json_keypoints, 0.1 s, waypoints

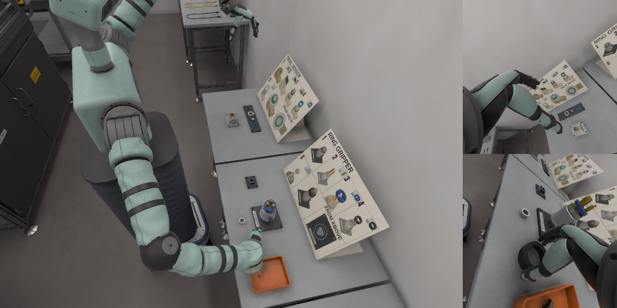R 299 -505 25, 0 0 -100, 73 68 0, 68, tips 13 -1 104, 18 80 105, 4 80 105. L 476 39 545, 0 0 -100, -100 0 0, 81, tips 13 10 103, 18 -89 104, 3 -90 105. Base. Camera 88 -750 960, 26 57 -78, 92 -39 2
{"right": {"points": [298.9, -504.3, 144.8, 266.7, -534.5, 24.9, 330.8, -474.7, 24.7], "thumb": [12.9, -0.8, 104.5], "index": [17.6, 79.6, 104.9], "middle": [3.9, 79.5, 104.8]}, "left": {"points": [475.5, 38.4, 664.9, 425.3, 38.6, 544.9, 525.9, 38.7, 544.9], "thumb": [12.7, 10.3, 103.3], "index": [17.8, -89.0, 104.3], "middle": [3.4, -89.5, 105.2]}, "base": [0.0, 0.0, 0.000]}

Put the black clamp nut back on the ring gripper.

{"right": {"points": [299.0, -504.7, 134.7, 267.3, -535.6, 14.9, 331.0, -475.2, 14.6], "thumb": [13.0, -0.5, 104.5], "index": [17.5, 79.8, 104.9], "middle": [3.9, 79.7, 104.8]}, "left": {"points": [475.9, 38.5, 664.9, 425.6, 38.7, 544.9, 526.2, 38.8, 544.9]}, "base": [1.0, 0.4, 0.001]}
